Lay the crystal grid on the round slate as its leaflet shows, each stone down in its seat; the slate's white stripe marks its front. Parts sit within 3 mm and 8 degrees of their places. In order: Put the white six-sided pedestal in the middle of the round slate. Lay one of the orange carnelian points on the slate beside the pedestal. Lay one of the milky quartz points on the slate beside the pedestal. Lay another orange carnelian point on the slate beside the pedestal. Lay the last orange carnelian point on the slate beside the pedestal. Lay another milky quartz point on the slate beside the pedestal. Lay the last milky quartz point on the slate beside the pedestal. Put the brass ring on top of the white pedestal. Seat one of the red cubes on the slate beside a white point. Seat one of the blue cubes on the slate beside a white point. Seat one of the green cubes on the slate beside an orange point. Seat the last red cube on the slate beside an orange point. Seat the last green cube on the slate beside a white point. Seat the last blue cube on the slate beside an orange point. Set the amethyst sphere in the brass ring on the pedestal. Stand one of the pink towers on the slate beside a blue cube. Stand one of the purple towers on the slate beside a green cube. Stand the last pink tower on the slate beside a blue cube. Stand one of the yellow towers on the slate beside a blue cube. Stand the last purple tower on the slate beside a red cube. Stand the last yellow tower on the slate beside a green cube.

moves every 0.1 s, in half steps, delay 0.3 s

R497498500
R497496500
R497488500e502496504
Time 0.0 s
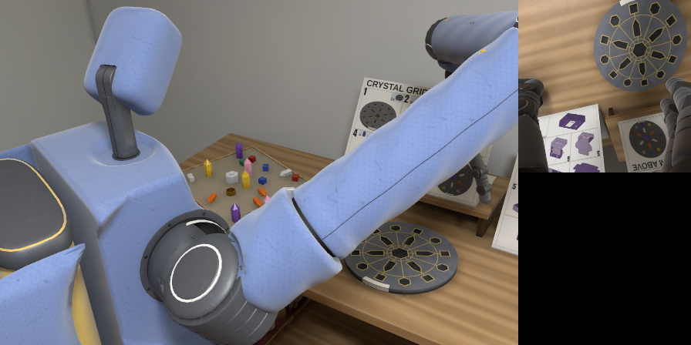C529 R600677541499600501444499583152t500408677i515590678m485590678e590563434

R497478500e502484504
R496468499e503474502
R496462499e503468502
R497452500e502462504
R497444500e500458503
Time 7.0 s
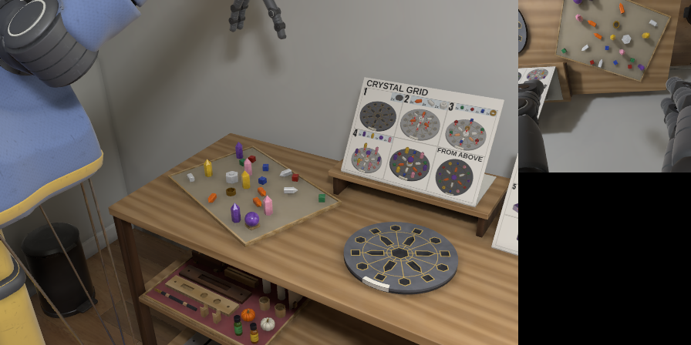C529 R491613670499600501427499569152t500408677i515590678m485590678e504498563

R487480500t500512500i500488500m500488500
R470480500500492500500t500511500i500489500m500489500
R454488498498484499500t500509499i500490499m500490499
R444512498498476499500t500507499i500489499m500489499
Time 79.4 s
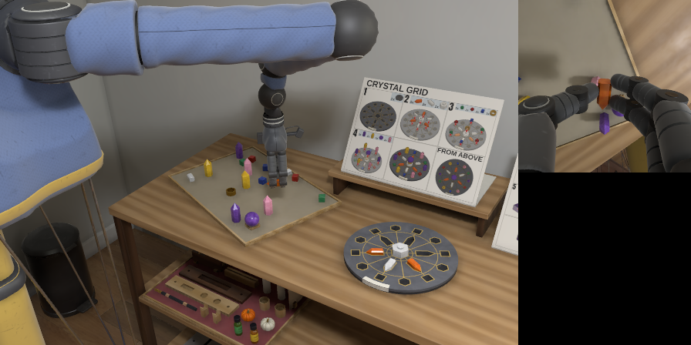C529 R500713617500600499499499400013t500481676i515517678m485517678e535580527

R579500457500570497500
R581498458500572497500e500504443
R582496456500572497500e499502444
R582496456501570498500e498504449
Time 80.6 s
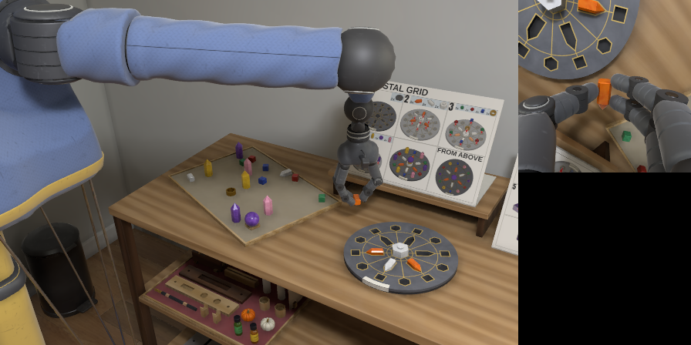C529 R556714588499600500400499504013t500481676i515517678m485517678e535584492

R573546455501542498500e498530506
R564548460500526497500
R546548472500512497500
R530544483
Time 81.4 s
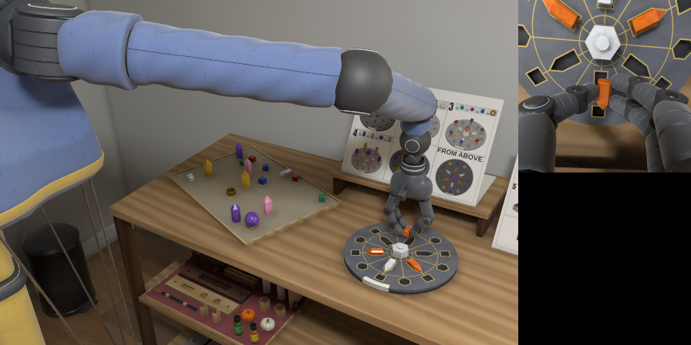C529 R586732571499600500420499559013t500481676i515517678m485517678e534593491

R497496500
hold
hold
R493500500
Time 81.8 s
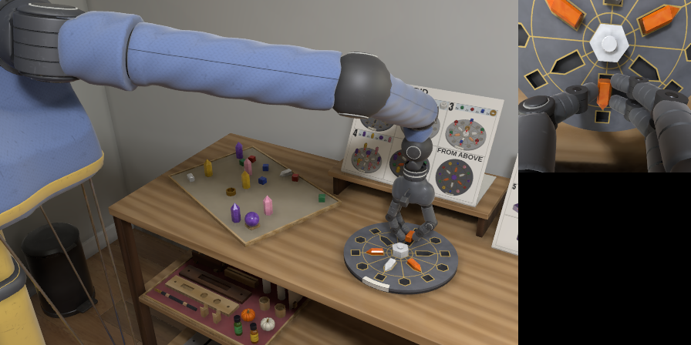C529 R587735570499600500419499559013t500481676i515517678m485517678e534594492

R493504500498498499500
R493506500
R494504501
R497504500
hold
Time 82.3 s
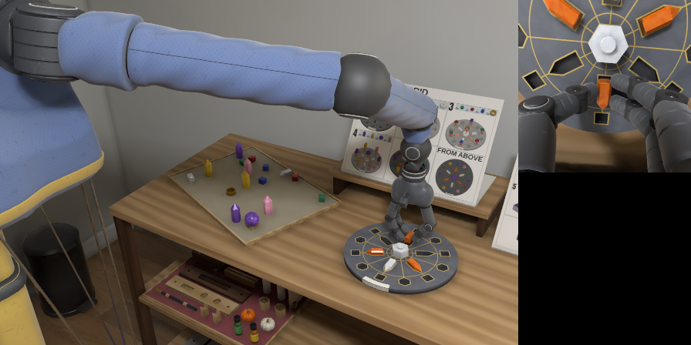C529 R587736570500600500419500559013t500481676i515517678m485517678e534595492

R497500500
hold
R497496500
hold
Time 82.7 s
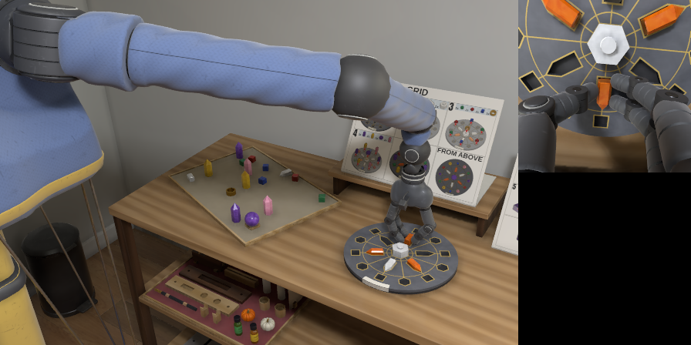C529 R586738571500600500419500558013t500481676i515517678m485517678e534596493

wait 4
Ri500493497
R496496499t500504499i500496499m500497500
Rt500499500i500501500m500501500
Rt500498500i500502500m500502500
Rt500497500i500503500m500503500
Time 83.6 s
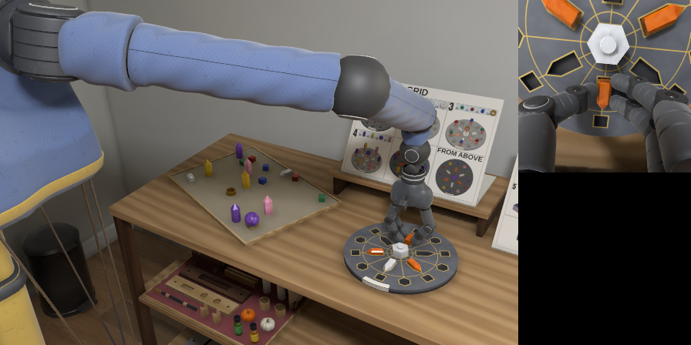C529 R586738571500600500419500558013t500481676i515517678m485517678e534596493

Rt500497500i500504500m500504500
Rt500497500i500506500m500505500
Rt500497500m500505500
hold
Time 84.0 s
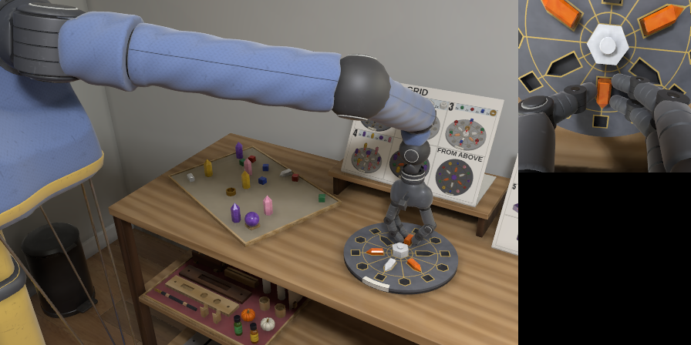C529 R586738571500600500419500558017t500479676i515518678m485518678e533596493

hold
hold
hold
R497494500
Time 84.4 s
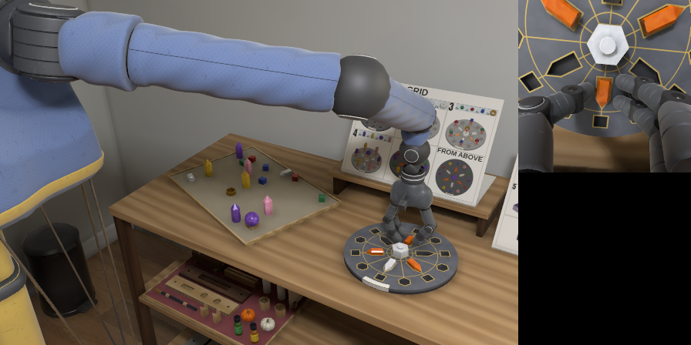C529 R586738571500600500419500558027t500475677i515524678m485524678e533596493

R497492500
hold
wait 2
R498488499
R497476500i500499500
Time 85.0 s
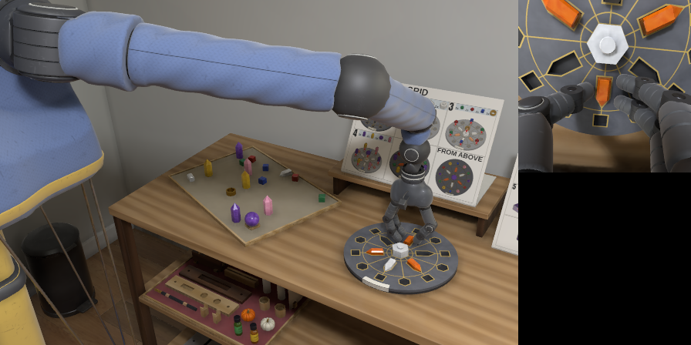C529 R586737571500600500419500558027t500475677i515524678m485524678e534595492

R490460507t500503499i500497499m500498499
R483446517t500501500i500499500m500501500
R468436536t500503499i500498499m500498499
R455434554t500505498i500496499m500496499
R445440568t500508497i500494498m500494498
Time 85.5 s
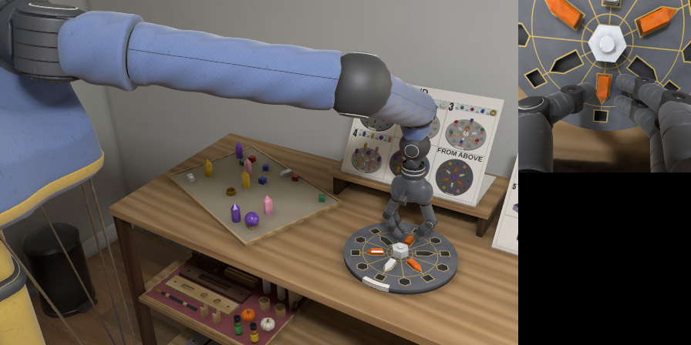C529 R586733571500600500419500558026t500475676i515523678m485524678e534594491

R439448576t500506498m500495499e504488538
R436454580t500496502i500503501m500502501e506488549
R432462582t500493503m500504502e504492552
R429472582e504500562
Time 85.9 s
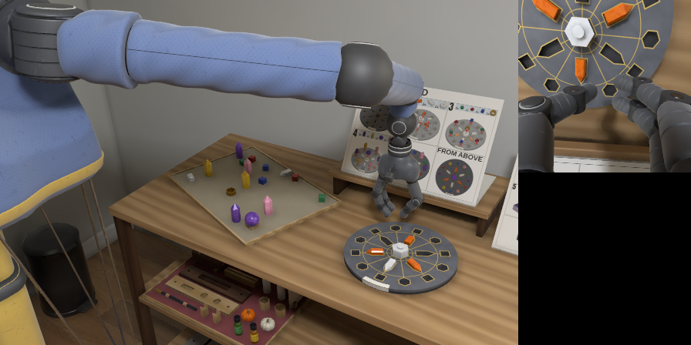C529 R578720582500600500419500558017t500480674i515520677m485520677e535589492

R429478587
R428484584
R428488584
R428492584
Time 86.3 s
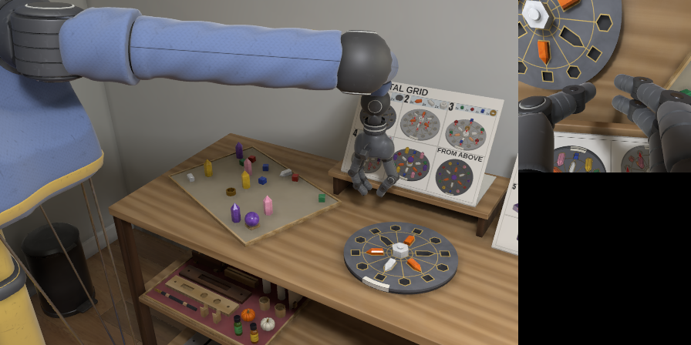C529 R564713599500600500419500558023t500477676i515522678m485522678e536587502

R429492587e493510577
R429490587e491504576
R429490587e489502579
R429492587501502498500e487486588
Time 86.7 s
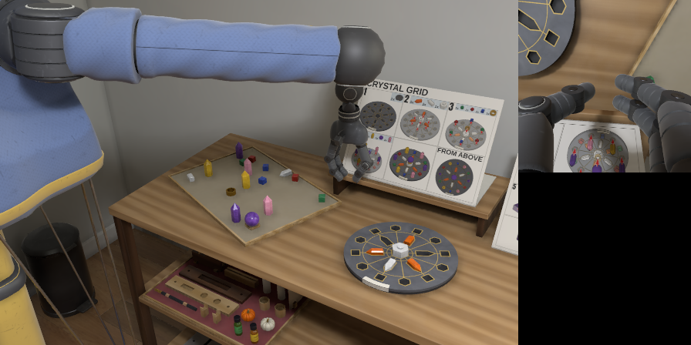C529 R550711617500600500419500558024t500476677i515522678m485522678e535589516

R429496587e484484593
R431500586e479498589
R431508583
R433516585
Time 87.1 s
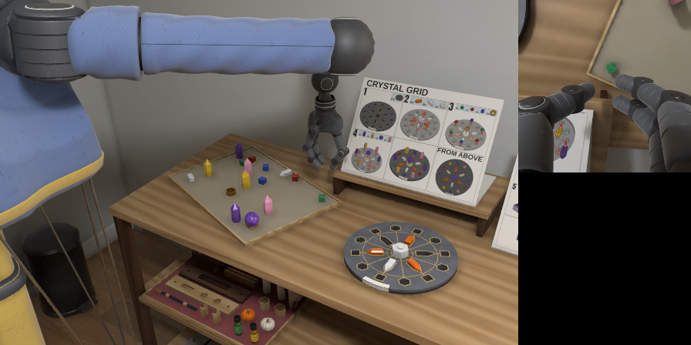C529 R535710636500600500419500559024t500476677i515522678m485522678e533588534

R434526583
R435538581
R439544576e458532584
R443552567
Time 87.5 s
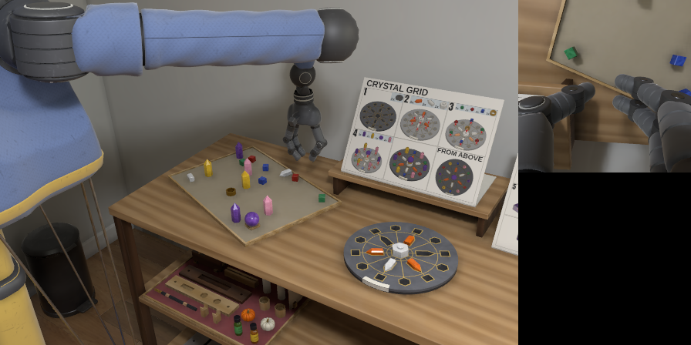C529 R521712654500600500419500559024t500476677i515522678m485522678e528589553

R453554560
R462552544
R474544528
R488530513
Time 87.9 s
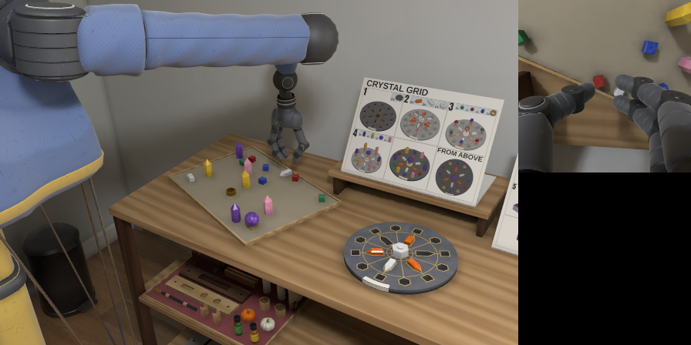C529 R508722670500600499419500559024t500476677i515522678m485522678e520596571

R494520505
R497508500
hold
hold
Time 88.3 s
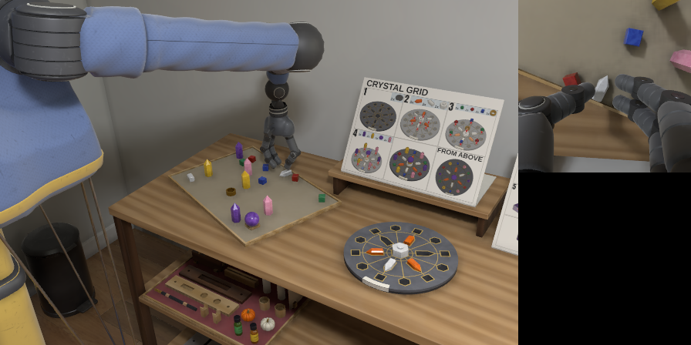C529 R503732678500600500419500559024t500476677i515522678m485522678e514603579

hold
R497490500500498500500
R500482500500494500500
R502482501500480500500
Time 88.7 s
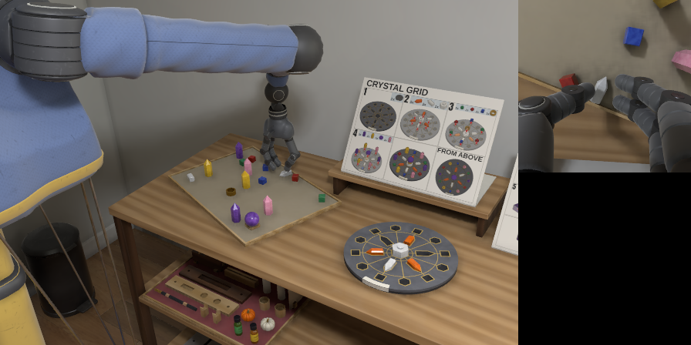C529 R503733678500600500419500559024t500476677i515522678m485522678e513603579

R500488500500464500500
R499492502500446500500
R500492503500434500500e496472519
R502492504500428500500
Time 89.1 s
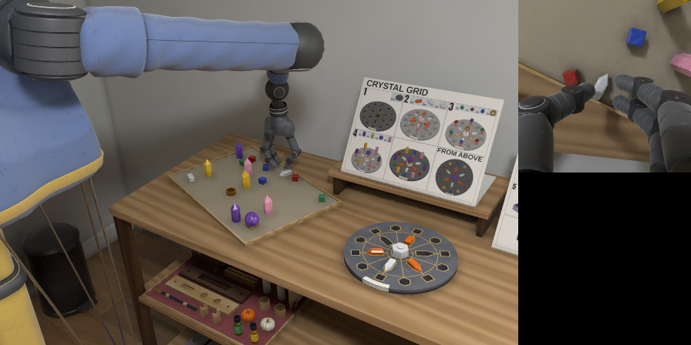C529 R503731678500600500414500550024t500476677i515522678m485522678e514602579

R500494503500426500500
R500496503499426502500
R500496500499426502500
R502494501500426500500e492472521
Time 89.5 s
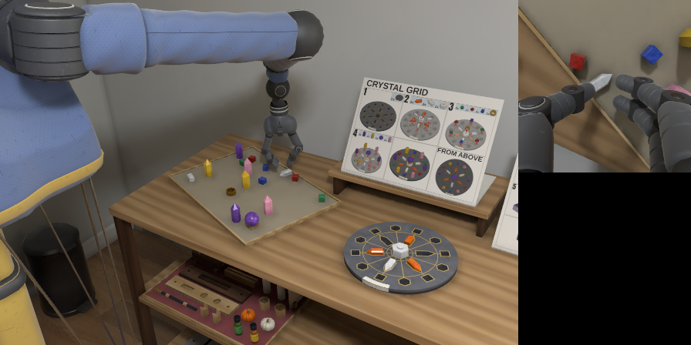C529 R504730679500600500400500504024t500476677i515522678m485522678e514596581

R502494501500426500500
R500496503500426500500
R500498503500426500500
R500498500500424500500
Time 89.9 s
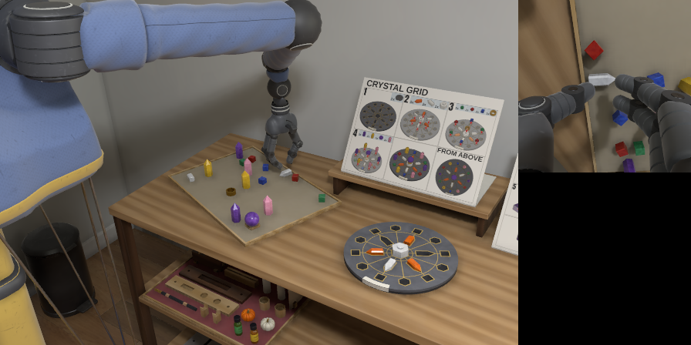C529 R505730679500600500413500451024t500476677i515522678m485522678e513590584

R500496503500426500500e485472527
R502496501500426500500
R500498503500426500500e488486516
R502500501500426500500e494506508
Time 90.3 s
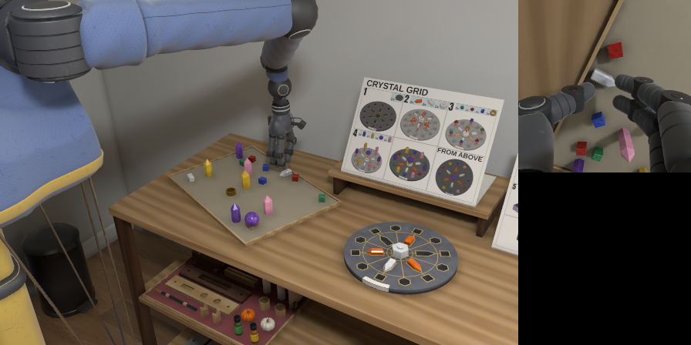C529 R505730679500600500452500412024t500476677i515522678m485522678e511584588

R502500501500426500500e496514505
R502500501500428500500e495510506
R500502503500434500500
R498502503500446500500e494514508
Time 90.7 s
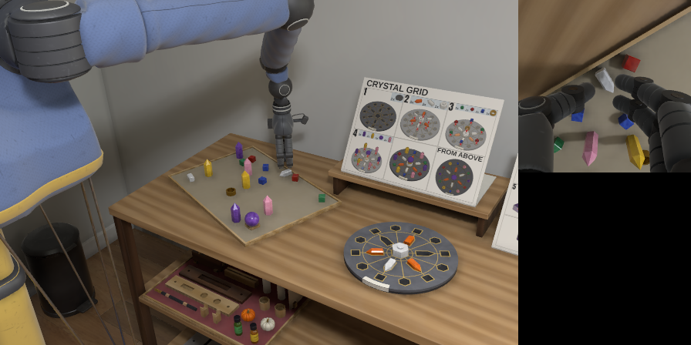C529 R506730680500600500505500400024t500476677i515522678m485522678e510579591

R499502502500458500500e498522503
R501510498500476500500
R502512501500490500500
R499508502
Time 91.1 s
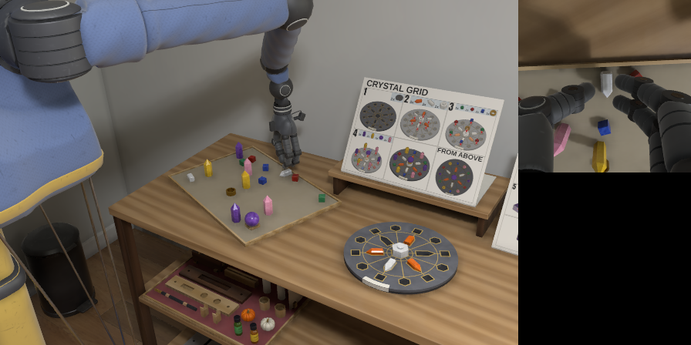C529 R506731681500600500548500412024t500476677i515522678m485522678e509579592

hold
hold
hold
hold
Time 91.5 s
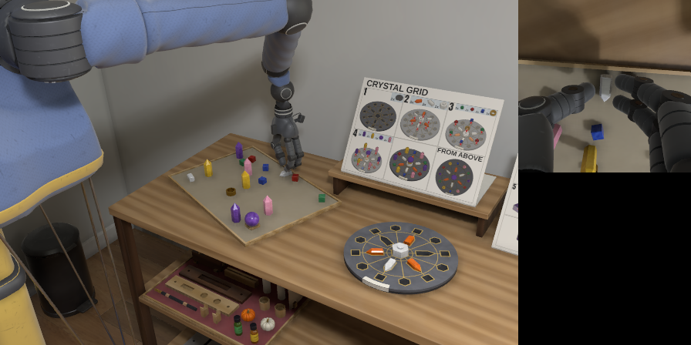C529 R507734681500600500554500416024t500476677i515522678m485522678e509582592

R498488499t500497500i500503500m500503500
R500480497500504500500
R500478493500518500500
R504482488500536500500
R506486485500552500500
R506488485500564500500
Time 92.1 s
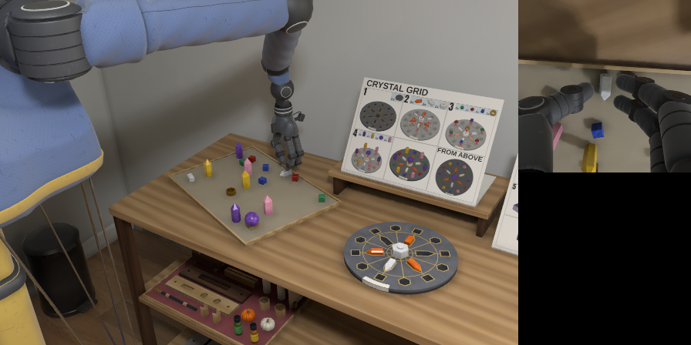C529 R507732681500600500553500416028t500474677i515524678m485524678e509581592

R506492485501570498500
R506494485501572498500
R506498482498574499500
R506498485500574500500
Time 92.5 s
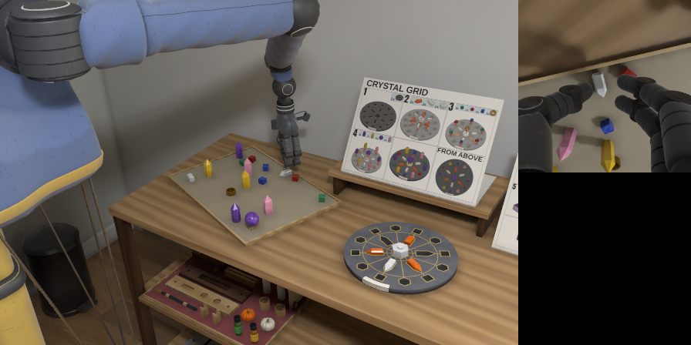C529 R509729678500600500521500402030t500473677i515525678m485525678e513583586

R505502486500570500500
R508504486500564500500
R505508486500552500500
R505512486498540499500
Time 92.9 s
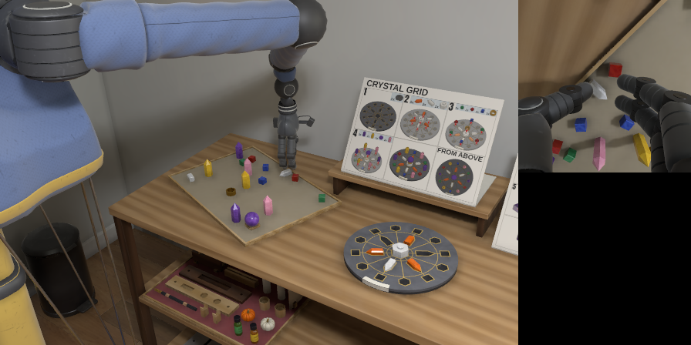C529 R511728675500600500467500405030t500473677i515525678m485525678e516589580

R502514491498522499500
R500514497
R498508499501500498500
hold
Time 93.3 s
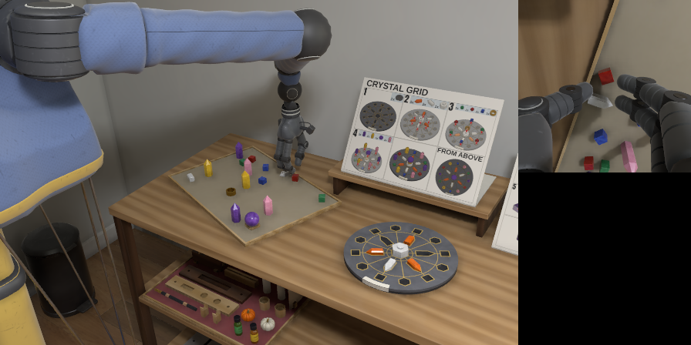C529 R513731672500600500433500426030t500473677i515525678m485525678e518594575

hold
hold
R497502500
R497508500
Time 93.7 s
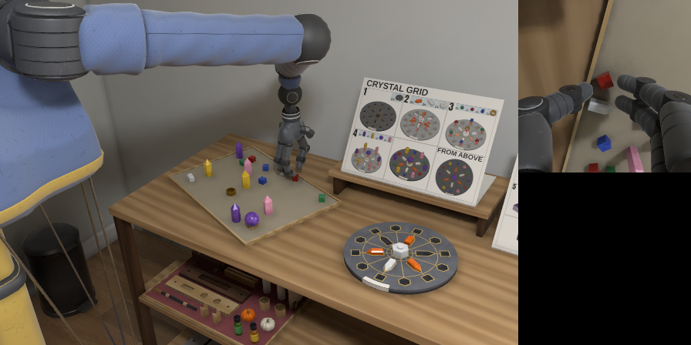C529 R513733671500600500431500428030t500473677i515525678m485525678e517596575

R496514499
R496516499
R496514499
R497510500
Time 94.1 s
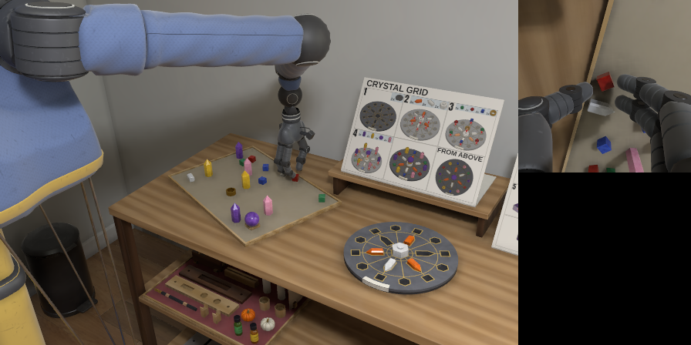C529 R513735671500600500431500428030t500473677i515525678m485525678e517597575

R498504499e495502506
hold
hold
Rt500504500i500496500m500496500
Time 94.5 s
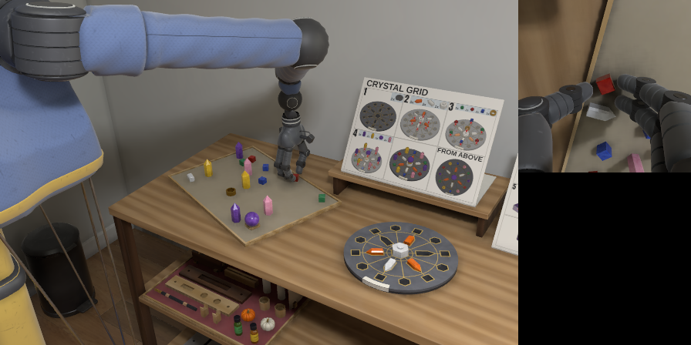C529 R513738671500600500431500428030t500473677i515525678m485525678e516599576

Rt500505500m500495500
R497498500t500505500i500496500
Rt500505500i500496500m500495500
Rt500505500i500496500m500495500
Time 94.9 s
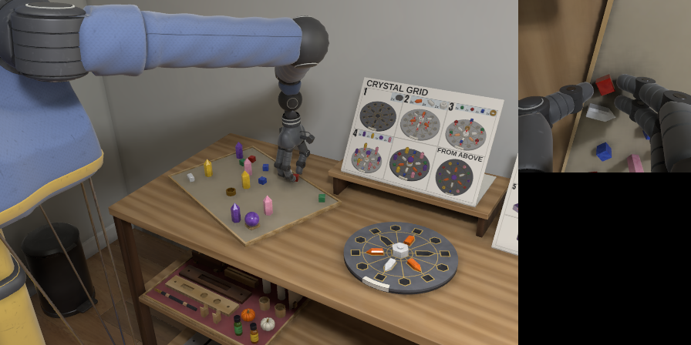C529 R513738671500600500431500428026t500475677i515524678m485524678e516598576

Rt500505500i500496500m500495500
Rt500505500i500496500m500495500
Rt500499500i500501500m500495500
Rt500499500m500495500
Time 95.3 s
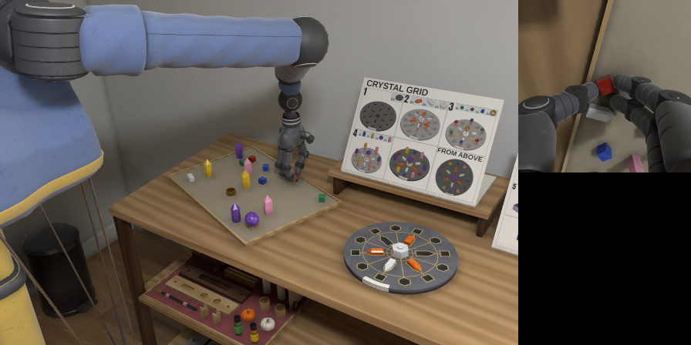C529 R513738671500600500431500428015t500481677i515519678m485518678e516598576

Rm500495500
Rm500495500
Rt500501500m500498500
Rt500505498i500497499m500499499
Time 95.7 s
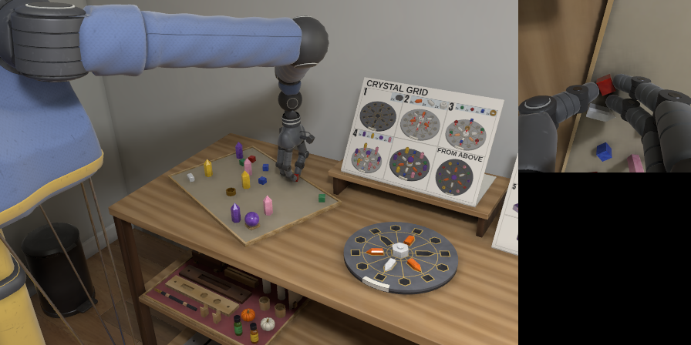C529 R513738671500600500431500428013t500481677i515520678m485512678e516598576

Rt500508497i500494498m500497498
Rt500509497i500493498m500496498
Rt500507498
Rt500505498i500492498
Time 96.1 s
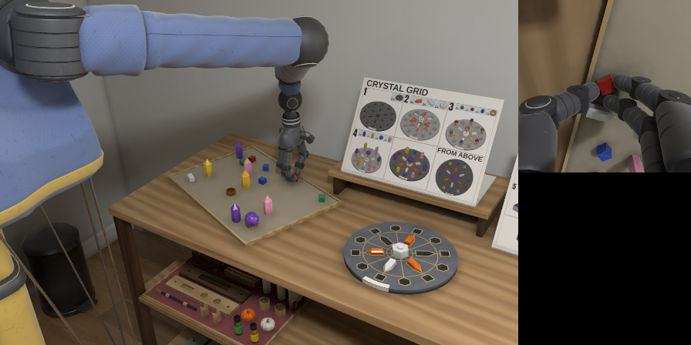C529 R513738671500600500431500428009t500483676i515520678m485509678e516598576

Rt500505498i500491497m500498499
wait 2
R497496498
R494494495
R492492491
R490490487
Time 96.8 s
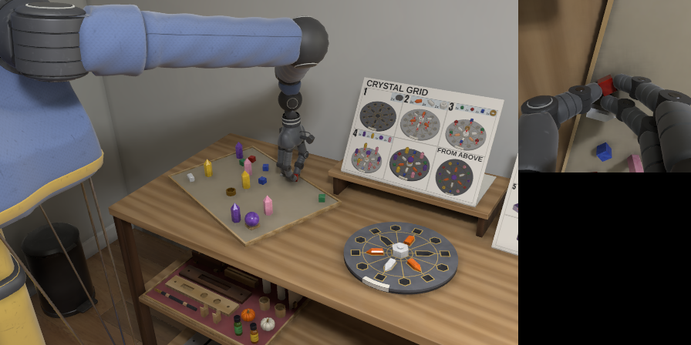C529 R513738671500600500431500428005t500485676i515520678m485506676e516598576

R489494482
R487498480
R488502486499500502500
R492502491
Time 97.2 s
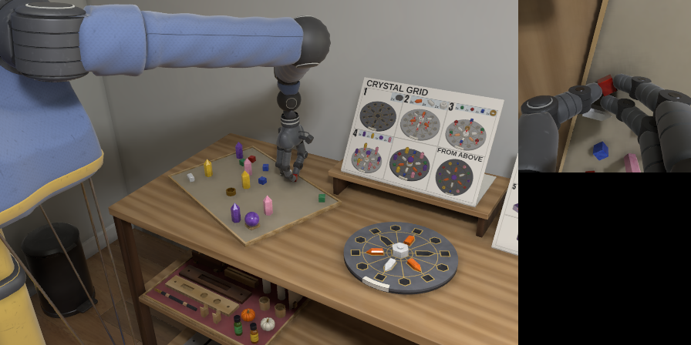C529 R512737670500600500431500428005t500485676i515520678m485506676e517598575

R494500495
hold
hold
hold
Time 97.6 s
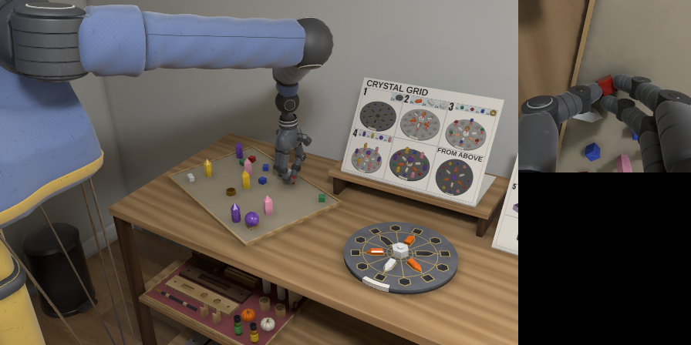C529 R510738667500600500431500428005t500485676i515520678m485506676e518598572

R498498499
R498500499
R498502499
R496502499
Rt500503499i500495499m500499500
R498496499t500501500i500500501m500501500
